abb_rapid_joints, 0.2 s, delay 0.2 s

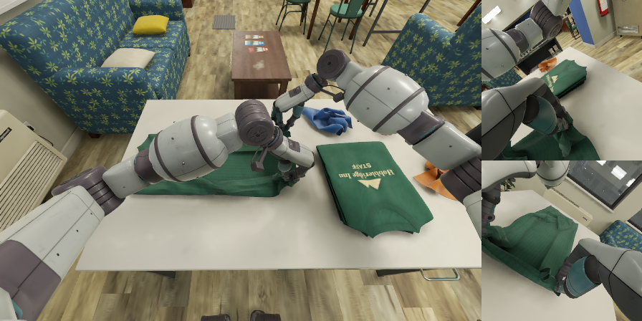R joints 78 43 -55 88 94 -76 -56, 727 -168 892, -1 -1 -100, -1 100 -1, 0, tips 22 45 154, 30 65 155, 5 63 155. L joints 70 24 -64 117 63 -70 -11, 499 -161 894, 0 -6 -100, -2 100 -6, 0, tips 21 -48 154, 30 -66 156, 6 -64 154. Torso joints 472. Base. Head 0 55. Camera 193 0 1422, 57 0 -82, 0 -100 0
T_ROB_R: MoveAbsJ [78.3,42.6,-55.5,88.2,94.3,-76.2,-56.1], vmax, fine, tool0;
T_ROB_R: g_MoveTo 0.0;
T_ROB_R: Set_thumb [22.2,44.8,154.3];
T_ROB_R: Set_index [29.9,64.6,155.3];
T_ROB_R: Set_middle [4.8,63.3,155.1];
T_ROB_L: MoveAbsJ [70.4,23.9,-64.5,117.1,63.0,-70.0,-11.0], vmax, fine, tool0;
T_ROB_L: g_MoveTo 0.0;
T_ROB_L: Set_thumb [20.9,-48.0,154.2];
T_ROB_L: Set_index [29.8,-66.0,155.9];
T_ROB_L: Set_middle [5.9,-64.4,154.1];
Set_torso [471.9];
Set_base [0.0,0.0,0.0];
Set_head [0.0,55.0];

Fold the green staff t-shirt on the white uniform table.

T_ROB_R: MoveAbsJ [81.8,40.0,-56.4,90.4,93.5,-77.0,-49.6], vmax, fine, tool0;
T_ROB_R: Set_thumb [23.6,65.2,147.5];
T_ROB_R: Set_index [28.8,52.2,150.5];
T_ROB_R: Set_middle [6.2,56.2,151.9];
T_ROB_L: MoveAbsJ [71.0,29.4,-60.0,121.7,69.5,-70.1,-12.8], vmax, fine, tool0;
T_ROB_L: Set_thumb [23.2,-68.4,146.9];
T_ROB_L: Set_index [29.2,-49.9,149.4];
T_ROB_L: Set_middle [6.4,-60.0,152.1];
Set_base [-0.1,0.0,0.0];
Set_head [0.0,54.9];
